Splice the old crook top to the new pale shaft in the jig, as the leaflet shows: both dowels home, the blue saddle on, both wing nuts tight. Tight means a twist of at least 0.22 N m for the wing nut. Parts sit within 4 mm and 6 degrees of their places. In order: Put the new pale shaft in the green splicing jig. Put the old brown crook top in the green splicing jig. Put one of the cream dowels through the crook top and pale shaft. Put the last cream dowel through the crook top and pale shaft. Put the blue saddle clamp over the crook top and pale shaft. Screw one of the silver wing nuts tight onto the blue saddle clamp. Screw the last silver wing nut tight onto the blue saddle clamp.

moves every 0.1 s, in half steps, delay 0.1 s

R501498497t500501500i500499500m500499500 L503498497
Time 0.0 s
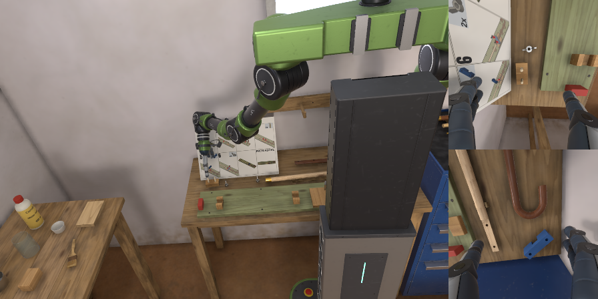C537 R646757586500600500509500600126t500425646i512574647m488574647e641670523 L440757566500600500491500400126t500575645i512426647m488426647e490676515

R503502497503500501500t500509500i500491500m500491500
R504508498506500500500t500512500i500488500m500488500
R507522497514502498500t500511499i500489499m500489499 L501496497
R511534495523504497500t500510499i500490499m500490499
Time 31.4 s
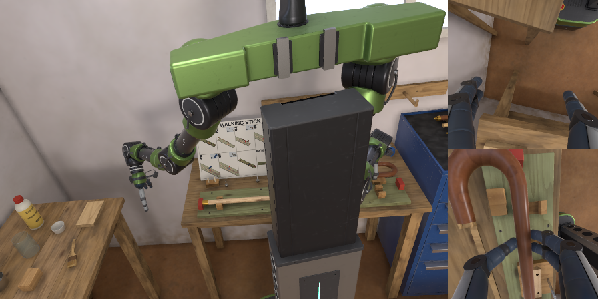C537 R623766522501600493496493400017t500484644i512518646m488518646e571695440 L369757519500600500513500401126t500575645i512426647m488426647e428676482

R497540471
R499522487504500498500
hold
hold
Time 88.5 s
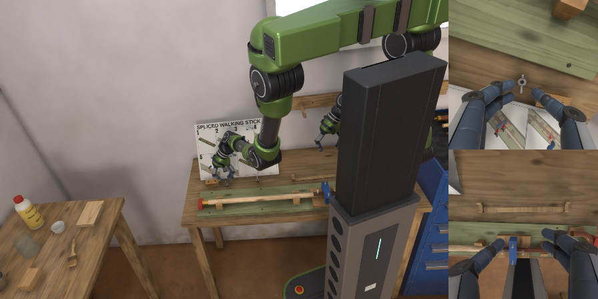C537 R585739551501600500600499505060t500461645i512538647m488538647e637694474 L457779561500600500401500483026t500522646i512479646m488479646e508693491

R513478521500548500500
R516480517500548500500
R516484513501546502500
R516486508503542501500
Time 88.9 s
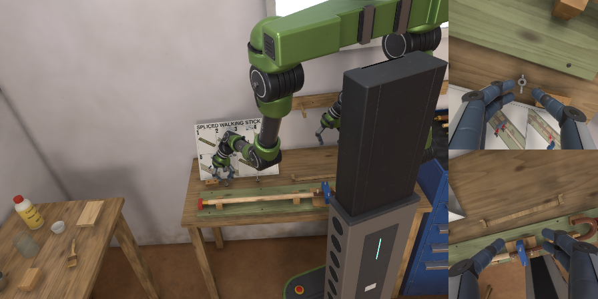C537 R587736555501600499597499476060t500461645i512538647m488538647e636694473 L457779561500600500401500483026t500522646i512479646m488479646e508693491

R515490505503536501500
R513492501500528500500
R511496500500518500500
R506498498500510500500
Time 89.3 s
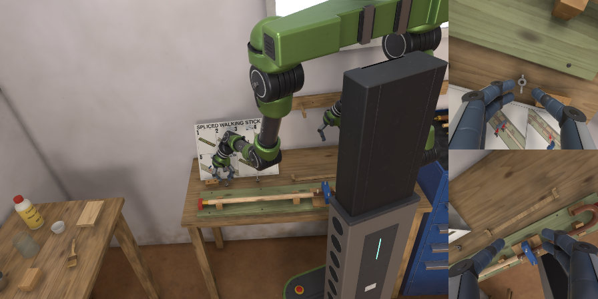C537 R590734556500600500590500456060t500461645i512538647m488538647e637693470 L457779561500600500401500483026t500522646i512479646m488479646e508693491

R502498499
hold
hold
hold
hold
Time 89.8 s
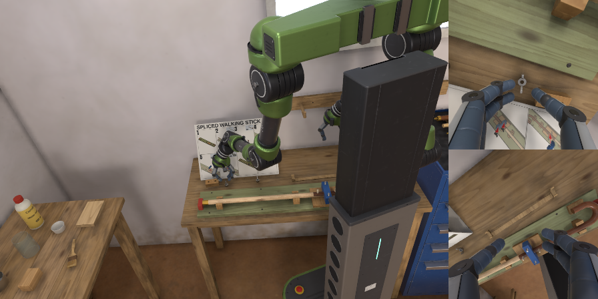C537 R590734557500600500588500453060t500461645i512538647m488538647e637693470 L457779561500600500401500483026t500522646i512479646m488479646e508693491

hold
L501506497
L501516497
L501532497
L498542496
L498542496
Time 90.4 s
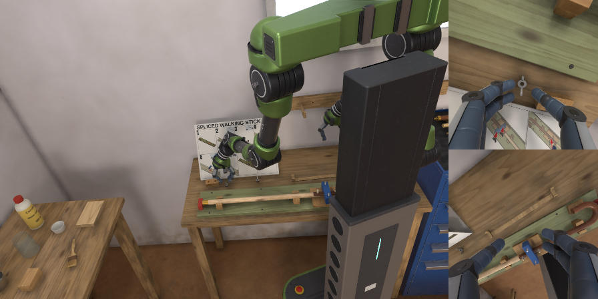C537 R590734557500600500588500453060t500461645i512538647m488538647e637693470 L457782561500600500401500483026t500522646i512479646m488479646e508692492

L499534498
L501522497
L502510499
hold
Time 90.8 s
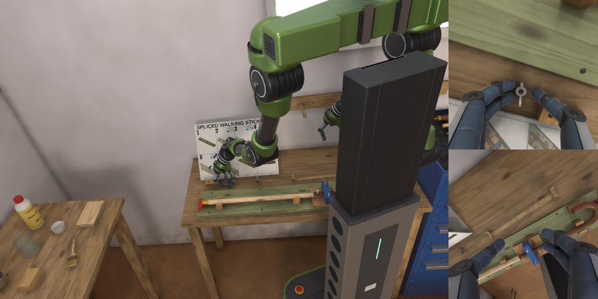C537 R590734557500600500588500453060t500461645i512538647m488538647e637693470 L457788561500600500401500483026t500522646i512479646m488479646e506691495

hold
hold
Lt500495500i500504500m500504500
Lm500505500
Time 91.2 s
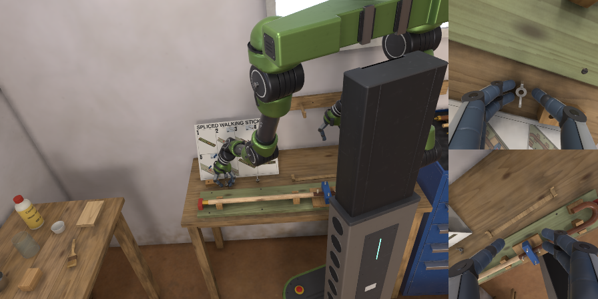C537 R590734556500600500588500453060t500461645i512538647m488538647e637693470 L457789561500600500401500483026t500522646i512479646m488479646e506691496

Lt500495500i500504500
Lt500494500i500505500m500505500
Lm500505500
Lt500494500i500505500m500505500
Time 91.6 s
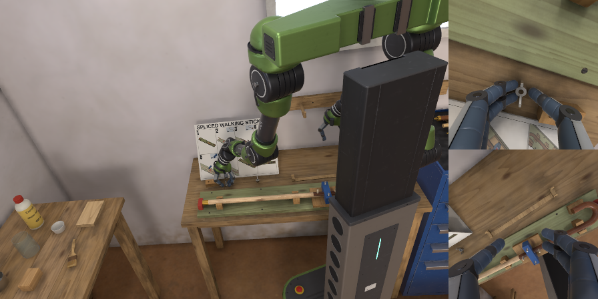C537 R590734557500600500588500453060t500461645i512538647m488538647e637693470 L457789561500600500401500483014t500516646i512484646m488485647e506691496

Lt500494500i500505500m500505500
Lt500499500i500502500m500500499
Lt500496498i500502499m500503499
Lt500493497i500504498m500505498
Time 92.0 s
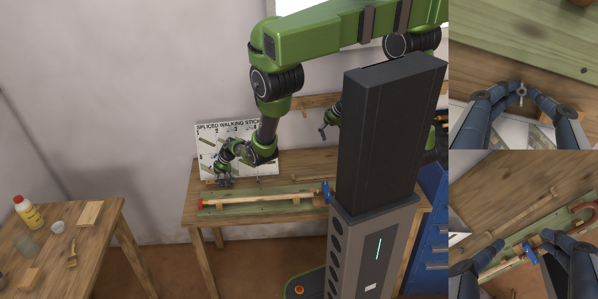C537 R590734557500600500588500453060t500461645i512538647m488538647e637693470 L457788561500600500401500483010t500514646i512486647m488487647e506691496

L501502497t500492497m500506498
Li500505498
hold
hold
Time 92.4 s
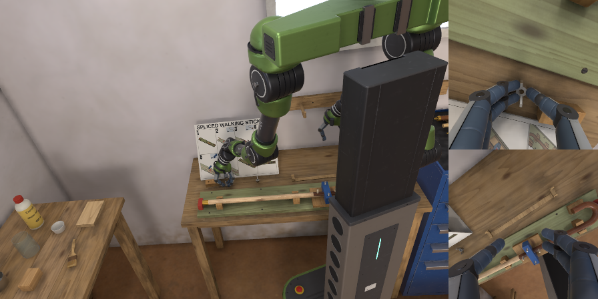C537 R590734557500600500588500453060t500461645i512538647m488538647e637693470 L457789561500600500401500483009t500513646i512487646m488487647e506691496

hold
L501498497
L501492497
L501482497
L501472497
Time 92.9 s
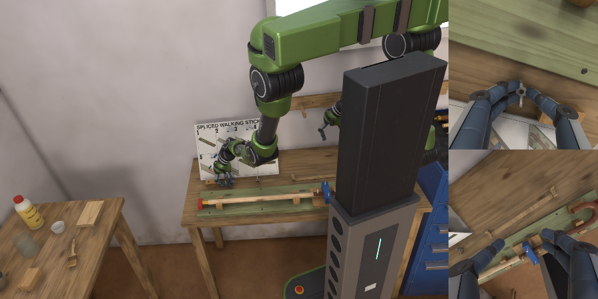C537 R590734557500600500588500453060t500461645i512538647m488538647e637693470 L457788561500600500401500483008t500513645i512487646m488487647e506691495

L501464497
L501462497
L502466499
L500474500
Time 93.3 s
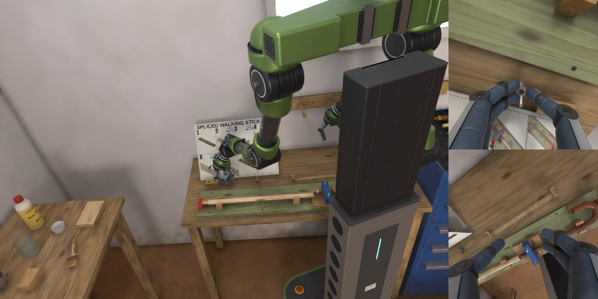C537 R590734557500600500588500453060t500461645i512538647m488538647e637693470 L457782561500600500401500483008t500513645i512487646m488487647e508692492

hold
hold
hold
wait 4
L511492495500502500500
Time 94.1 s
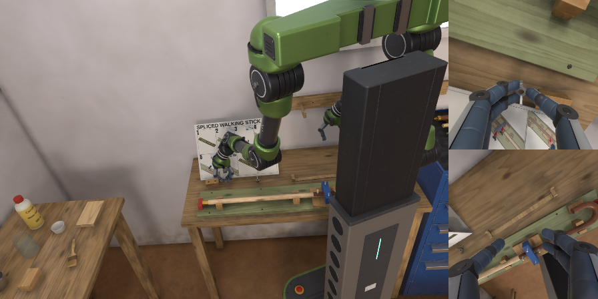C537 R590734557500600500588500453060t500461645i512538647m488538647e637693470 L457780561500600500401500483008t500513645i512487646m488487647e508693491

L525486492500504500500
L548476484500508500500
L570468480500512500500
L592462472500516500500
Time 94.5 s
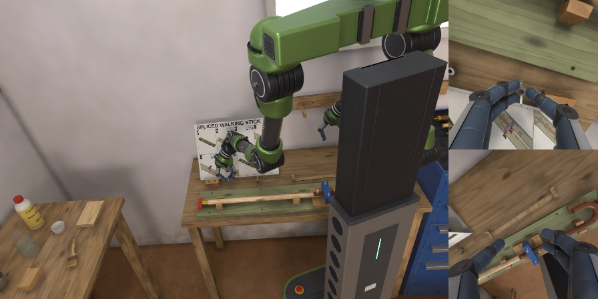C537 R590734557500600500588500453060t500461645i512538647m488538647e637693470 L462777560500600500401500486008t500513645i512487646m488487647e511694488

L610456467500518500500
L617456464499520498500
L621458463499522498500
L622464465499522498500
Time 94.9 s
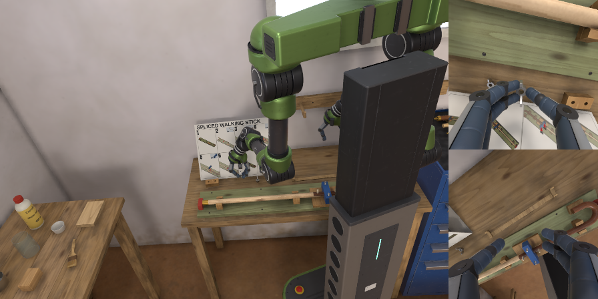C537 R590734556500600500588500453060t500461645i512538647m488538647e637693470 L481770554500600500400500498008t500513645i512487646m488487647e518697474

L624466464499522498500
L625470463499522498500
L625472463499522498500
L627476462499522498500
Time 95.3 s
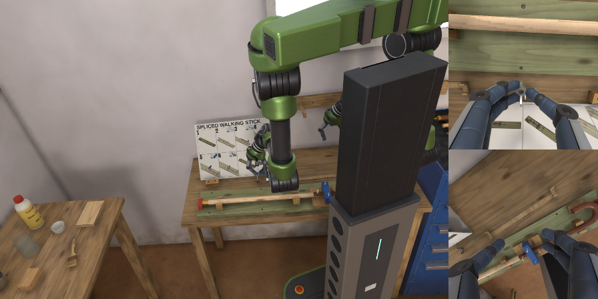C537 R590734557500600500588500453060t500461645i512538647m488538647e637693470 L503764548499600500401499511008t500513645i512487646m488487647e521697462

L627480462499522498500
L627484462499522498500
L627486462499522498500
L627490462499522498500
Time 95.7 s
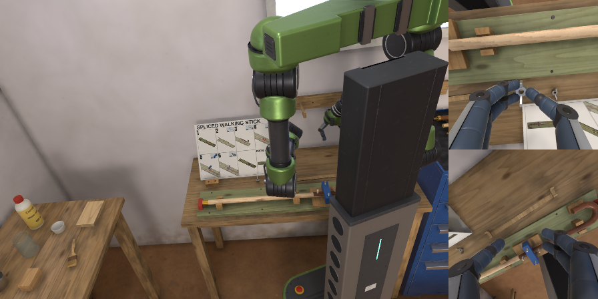C537 R590734557500600500588500453060t500461645i512538647m488538647e637693470 L525761542499600500403499524008t500512645i512487646m488487647e519697456

L627494462498522496500
L630498463498522496500
L630502463498522496500
L630506463499522498500
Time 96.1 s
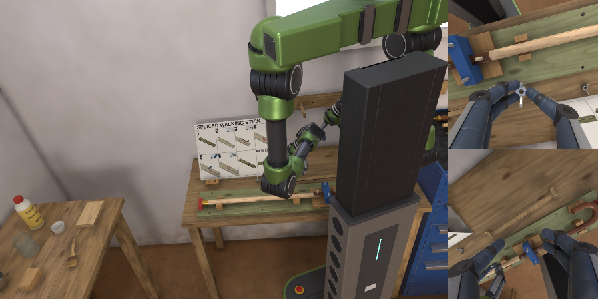C537 R590734557500600500588500453060t500461645i512538647m488538647e637693470 L548760536499600500407500537008t500512645i512487646m488487647e517697457

L626510465499522498500
L616512467499520498500
L601512471497518499500
L575510477497514499500
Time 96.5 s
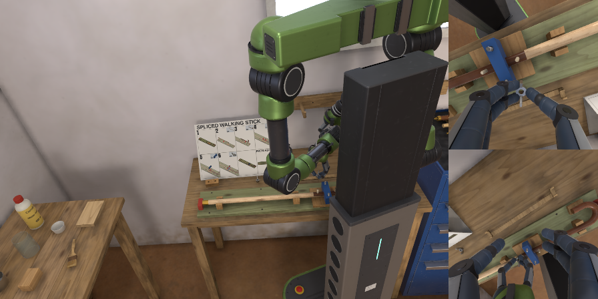C537 R590734557500600500588500453060t500461645i512538647m488538647e637693470 L569761530499600500413500549008t500512645i512487646m488487647e520697463

L550508486
L527504491499504498500
hold
hold
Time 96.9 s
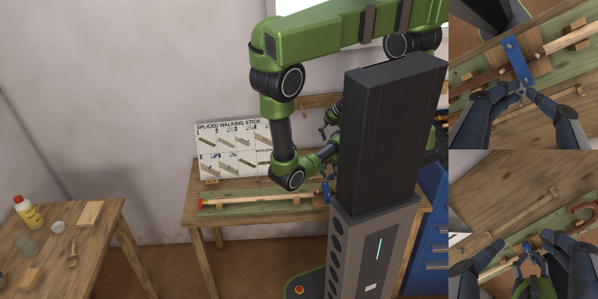C537 R590734557500600500588500453060t500461645i512538647m488538647e637693470 L578763528499600499415500553008t500512645i512487646m488487647e525697467

hold
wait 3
L499502498
L497502499
L495506498
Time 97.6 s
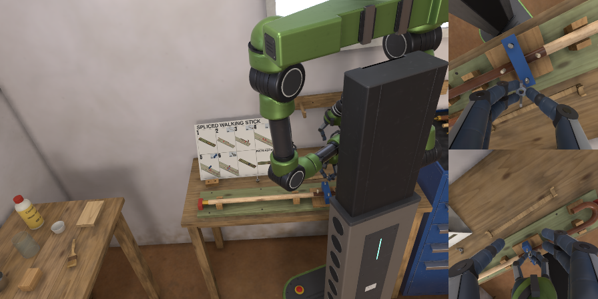C537 R590734557500600500588500453060t500461645i512538647m488538647e637693470 L578763528500600499416501554008t500512645i512487646m488487647e525697467

L493506499
L490510498
L491510499
L488510498
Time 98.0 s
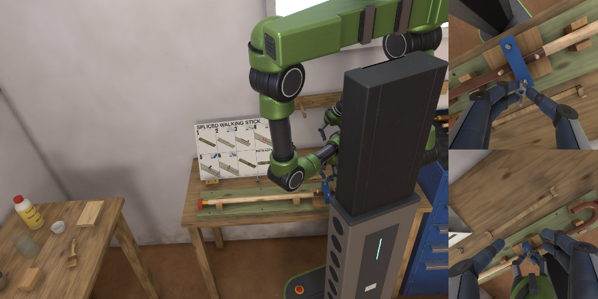C537 R590734557500600500588500453060t500461645i512538647m488538647e637693470 L577764528500600499416501554008t500512645i512487646m488487647e524697466

L491508499502500499500t500495498i500506498m500506498
L491508499
L495508498
L497508499
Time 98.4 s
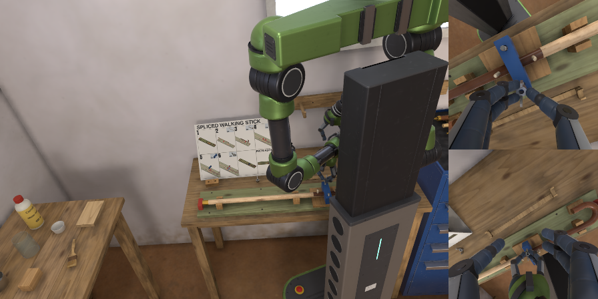C537 R590734557500600500588500453060t500461645i512538647m488538647e637693470 L575766528500600499416501554008t500513646i512487646m488488646e523697466

L499508498
L499508498
L499508498
L499510498
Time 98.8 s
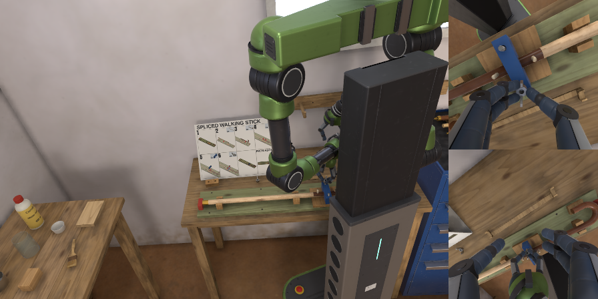C537 R590734557500600500588500453060t500461645i512538647m488538647e637693470 L575768528500600499416501554008t500513646i512487646m488488646e523697466

L499512498i500505498m500504498
L499512498t500496499i500504499m500503499
L499510498
L499506498500508500500m500504499
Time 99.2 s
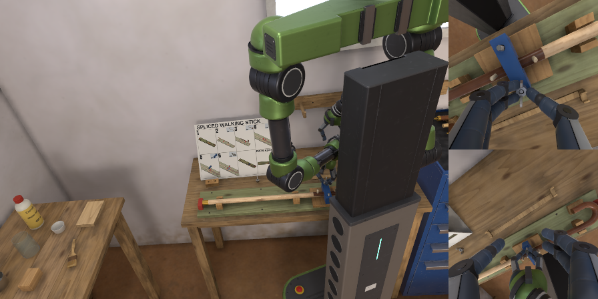C537 R590734557500600500588500453060t500461645i512538647m488538647e637693470 L575770528500600499416501554008t500513646i512487646m488487646e523697466

L499498498500500500500
L499498498t500495498i500504498
hold
hold
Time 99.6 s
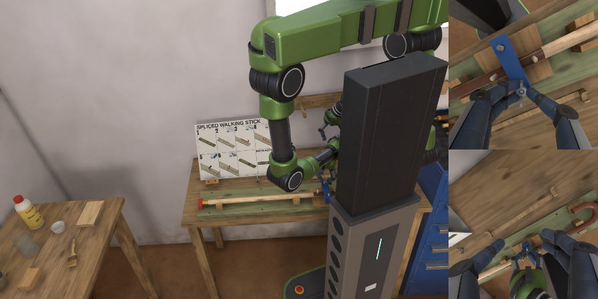C537 R590734557500600500588500453060t500461645i512538647m488538647e637693470 L575770528500600499416501554008t500513646i512487646m488488647e523697466

hold
hold
L499500498500516500500
L499500498500532500500
L499500498500542500500
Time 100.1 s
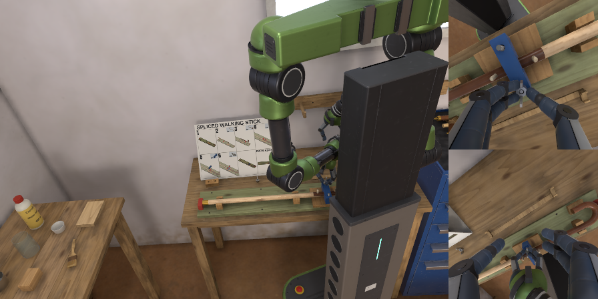C537 R590734557500600500588500453060t500461645i512538647m488538647e637693470 L575770528500600499417501555008t500513646i512487646m488488647e523697466

L499500498500544500500
L499500498500546500500
L499500498502544499500t500494498i500506498m500505498
L499500498502530499500
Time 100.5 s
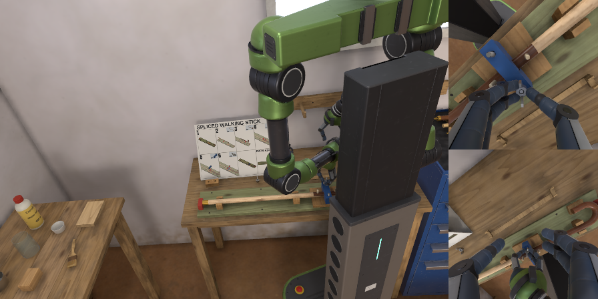C537 R590734557500600500588500453060t500461645i512538647m488538647e637693470 L575770528500600499434501575008t500513645i512487646m488488646e520697463

hold
hold
L499498498500502500500
hold
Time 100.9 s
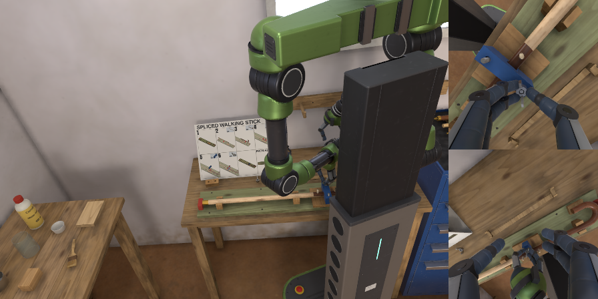C537 R590734557500600500588500453060t500461645i512538647m488538647e637693470 L575770528500600499444500583008t500513645i512487646m488488646e518697462

hold
L500496494t500496499i500504499m500503499
L500494489t500499500i500501500m500501500
L506494482t500501500i500499500m500499500
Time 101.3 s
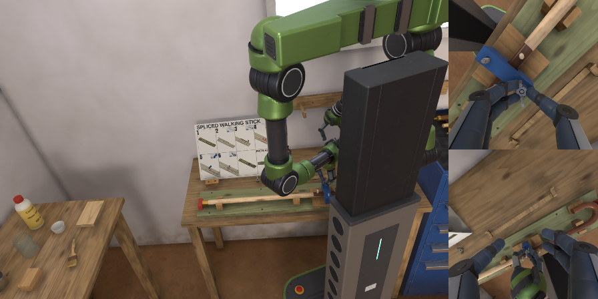C537 R590734557500600500588500453060t500461645i512538647m488538647e637693470 L575769528500600499445500583009t500514646i512487646m488488646e518697462

L510496476t500499499i500499500
L517498473503500501500t500499499i500497500m500498500
L521500472t500495498i500499500m500499500
L527502471500500500500t500497497i500494500m500494500
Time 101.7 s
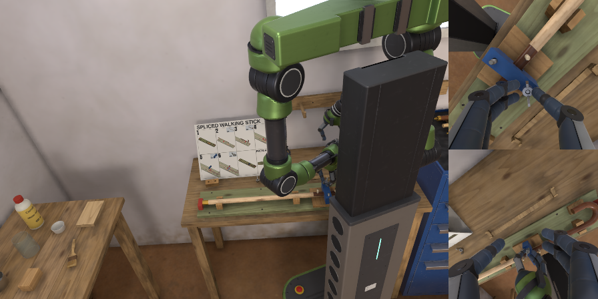C537 R590734557500600500588500453060t500461645i512538647m488538647e637693470 L577769525499600501445499583021t500525648i512486646m488487646e517697461

L531502470i500494500m500494500
L539502469t500497496i500486500m500486500
L545502468t500501496i500480500m500480500
L548504469t500506496i500475500m500475500
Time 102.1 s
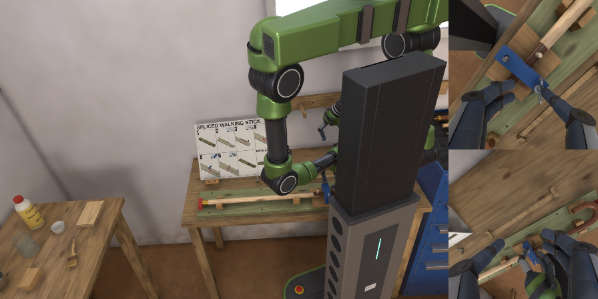C537 R590734557500600500588500453060t500461645i512538647m488538647e637693470 L581768522499600502445498583045t500538647i512476646m488477646e518697463

L546506470t500515497i500473500m500473500
L540504462t500521498i500473500m500473500
L528502447t500520499m500480500
L500500442t500515499
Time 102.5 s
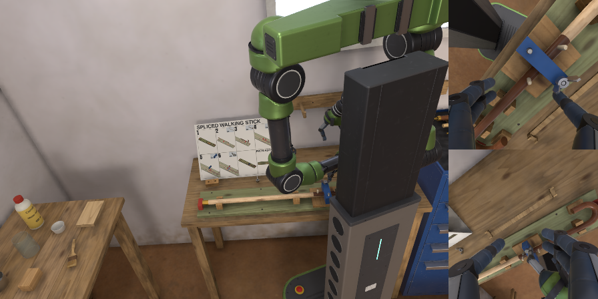C537 R590734556500600500588500453060t500461645i512538647m488538647e637693470 L589769516499600501445499583100t500561643i512443647m488445647e522698465

L469500446t500508500
L443500467t500502502
L431500496t500500502
L441500529t500499501
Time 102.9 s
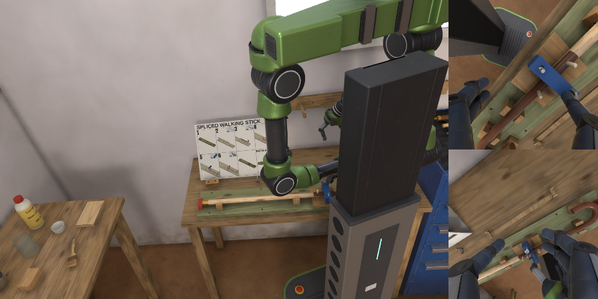C537 R590734557500600500588500453060t500461645i512538647m488538647e637693470 L585769508500600500446500584115t500570644i512438647m488438647e517697462

L462500555t500499500
L496500564t500499500
L529500559t500498500
L556500535t500498500
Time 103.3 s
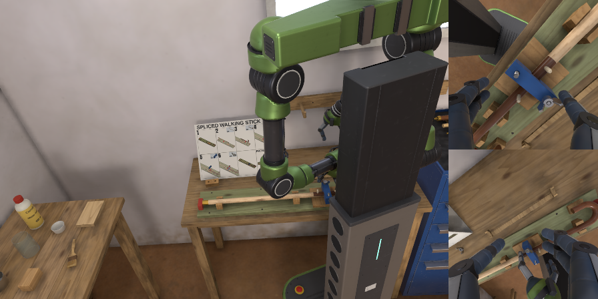C537 R590734556500600500588500453060t500461645i512538647m488538647e637693470 L579769516500600500445500583113t500567645i512437647m488438647e514697460

L567500505t500497500
L559500471
L540498446t500497501
L505500435t500496501
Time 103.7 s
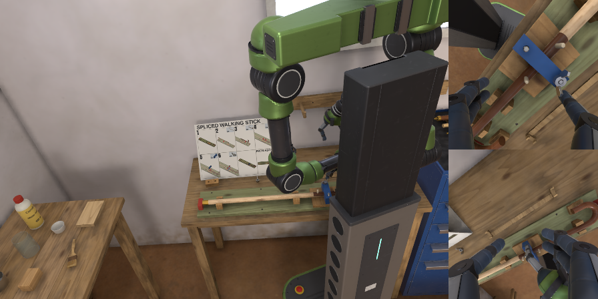C537 R590734557500600500588500453060t500461645i512538647m488538647e637693470 L589769517499600500445500583112t500567645i512437647m488438647e523697465

L474500437
L446500460t500496501
L434500486
L438500522
